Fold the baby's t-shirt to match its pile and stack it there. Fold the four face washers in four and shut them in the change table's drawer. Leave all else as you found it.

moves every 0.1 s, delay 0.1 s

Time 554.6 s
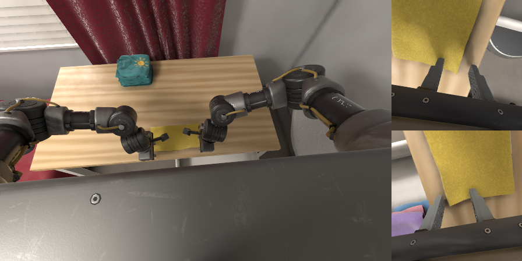C566 R502682317481597514492484598044e571592326 L449682309504599516510515402043e387593300

R500486500501500500500 L500486500
R500490500 L500489500501500500500
L500496500
R500500500
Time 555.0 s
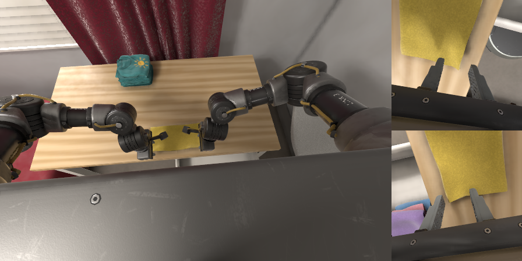C566 R502677317481597515491483598044e571590328 L449678309504598517510517402043e387591301

hold
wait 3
L501500499
hold
hold
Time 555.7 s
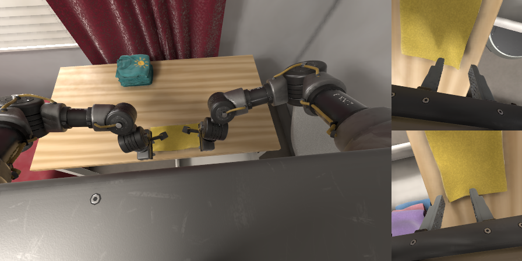C566 R502677317481597515491483598044e571590328 L449678308504598518510517402043e387591301

hold
R500500495502498505500e513501497 L499500504500493498500
R500501491504495509500 L498500509500485496500
R502501488505494511500 L497499511500480494500
R503501487505495511503 L499499510500480494497
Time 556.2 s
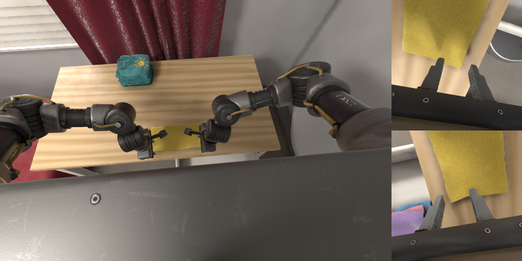C566 R502678315475595517490480597044e576591326 L449678310505598518520517403043e386592300

R503500488505496510500 L498499510500480494500
R502500487506496508500 L498500510500480494500
R501499487506496507500 L498500509500480494500
R502500487506496507500 L498500508500481494500
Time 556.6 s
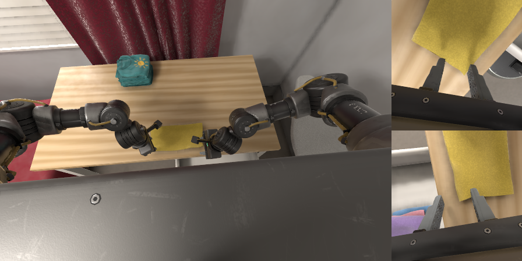C566 R502678311462590522487472595047e588595320 L448678314508598520548514413040e382592297

R503500487506496507500 L498499508501481494500
R504500487506497506500 L499500508500480494497e494501495
R503499487507497506500 L499500507500480494497
R503500488508497506503 L498500507500480494500
